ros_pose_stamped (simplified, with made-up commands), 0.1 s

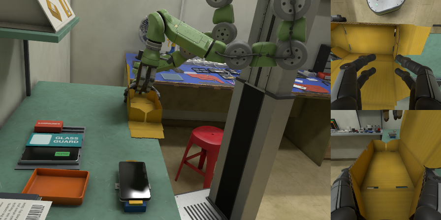R 384 -224 870, 27 92 -29, 96 -28 1, 126, tips 19 -74 146, 18 80 142, -18 76 144, -18 -71 146. L 449 -77 987, 13 -6 -99, 27 96 -2, 45, tips 18 30 147, 18 -30 146, -18 -32 147, -18 30 147. Base. Camera 869 925 1336, -44 -82 -38, -90 42 13
right_pose: {position: {x: 0.3841, y: -0.2236, z: 0.8696}, orientation: {x: -0.641, y: -0.485, z: -0.478, w: 0.354}}
right_gripper: {position: 0.1261}
right_thumb: {thumb_x: 0.0185, thumb_y: -0.0742, thumb_z: 0.1460}
right_index: {index_x: 0.0184, index_y: 0.0800, index_z: 0.1423}
right_middle: {middle_x: -0.0184, middle_y: 0.0763, middle_z: 0.1442}
right_ring: {ring_x: -0.0184, ring_y: -0.0714, ring_z: 0.1461}
left_pose: {position: {x: 0.4489, y: -0.0771, z: 0.9865}, orientation: {x: 0.135, y: 0.988, z: -0.020, w: 0.070}}
left_gripper: {position: 0.0446}
left_thumb: {thumb_x: 0.0184, thumb_y: 0.0301, thumb_z: 0.1465}
left_index: {index_x: 0.0184, index_y: -0.0305, index_z: 0.1464}
left_middle: {middle_x: -0.0184, middle_y: -0.0318, middle_z: 0.1472}
left_ring: {ring_x: -0.0184, ring_y: 0.0305, ring_z: 0.1468}
base: {forward: 0.0000, left: 0.0000, turn_left: 0.000}

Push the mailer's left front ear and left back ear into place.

right_pose: {position: {x: 0.3841, y: -0.2231, z: 0.8690}, orientation: {x: -0.641, y: -0.485, z: -0.476, w: 0.356}}
right_gripper: {position: 0.1237}
right_thumb: {thumb_x: 0.0184, thumb_y: -0.0642, thumb_z: 0.1496}
right_index: {index_x: 0.0184, index_y: 0.0686, index_z: 0.1473}
right_middle: {middle_x: -0.0184, middle_y: 0.0560, middle_z: 0.1503}
right_ring: {ring_x: -0.0184, ring_y: -0.0572, ring_z: 0.1499}
left_pose: {position: {x: 0.4336, y: -0.0326, z: 0.9697}, orientation: {x: 0.133, y: 0.988, z: -0.062, w: 0.054}}
left_gripper: {position: 0.0449}
left_thumb: {thumb_x: 0.0184, thumb_y: 0.0302, thumb_z: 0.1466}
left_index: {index_x: 0.0184, index_y: -0.0307, index_z: 0.1462}
left_middle: {middle_x: -0.0184, middle_y: -0.0308, middle_z: 0.1462}
left_ring: {ring_x: -0.0184, ring_y: 0.0308, ring_z: 0.1461}
base: {forward: 0.0000, left: -0.0001, turn_left: 0.000}
